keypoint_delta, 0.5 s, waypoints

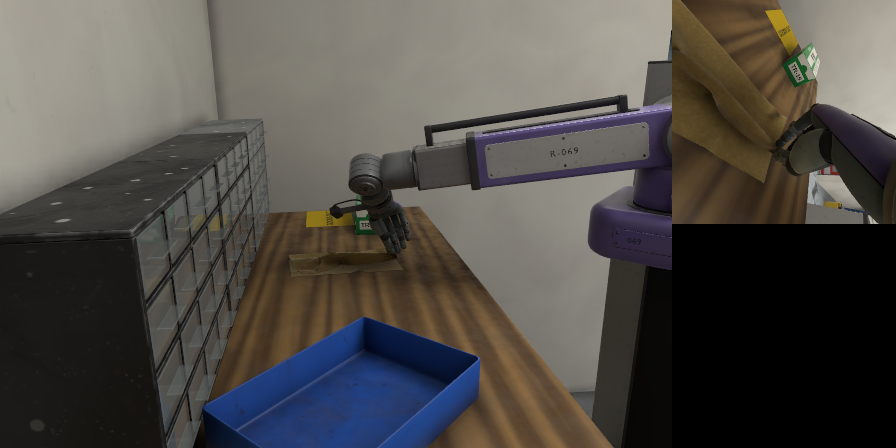R 113 385 1116, 34 94 -2, 5 0 100, 0, tips 17 47 121, 21 62 122, 4 50 124, -12 49 119, -28 52 106. Camera 423, -1 28 96, 100 3 0

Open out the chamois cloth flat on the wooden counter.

R509491480t499505498i500499500m501496498r500501500l500500500
